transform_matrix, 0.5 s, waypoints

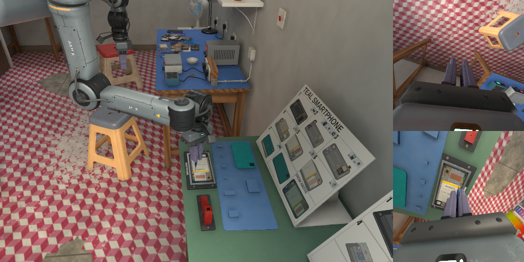R 214 -506 93, 0 0 -100, -95 31 0, 7. L 456 71 192, -1 0 -100, 62 79 -1, 15. Base. Camera -405 -906 721, 68 44 -58, 56 -83 3
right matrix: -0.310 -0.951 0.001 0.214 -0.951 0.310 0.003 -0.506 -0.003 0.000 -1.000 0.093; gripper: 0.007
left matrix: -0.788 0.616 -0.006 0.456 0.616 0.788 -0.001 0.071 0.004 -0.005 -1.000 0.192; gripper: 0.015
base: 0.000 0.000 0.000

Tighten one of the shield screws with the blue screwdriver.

right matrix: 0.635 -0.773 -0.001 0.214 -0.773 -0.635 0.004 -0.507 -0.004 -0.002 -1.000 0.091; gripper: 0.000
left matrix: -0.788 0.616 -0.007 0.455 0.616 0.788 -0.002 0.070 0.004 -0.005 -1.000 0.191
